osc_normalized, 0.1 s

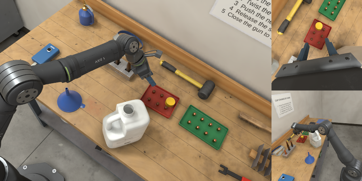R 720 -326 164, 23 -54 -81, -72 -65 23, 56. Camera 162 -475 1009, 47 17 -86, 56 -82 14

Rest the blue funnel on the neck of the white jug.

[-0.066, 0.125, 0.052, 0.030, 0.003, 0.037, 0.04]
